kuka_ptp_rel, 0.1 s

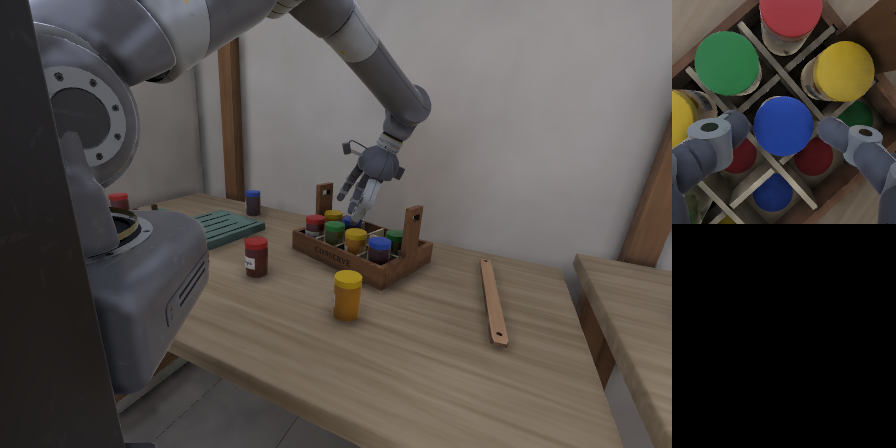R joints 27 53 -24 73 13 89 -86, 588 -337 116, 6 37 -93, 100 -1 6, 52, tips 0 -39 175, 30 95 176, 0 36 178, -30 94 176. Torso joints 761. Base. Camera -227 -222 364, 94 -8 -33, -7 -100 5

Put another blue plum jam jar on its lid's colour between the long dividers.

PTP_REL {A1 -1.58, A2 -2.68, A3 -0.33, A4 1.93, A5 -1.25, A6 -0.11, A7 0.50}
GRIP(64.4)
SET_index({index_x 0.0, index_y 5.1, index_z -3.9})
SET_ring({ring_x 0.0, ring_y 4.6, ring_z -3.0})
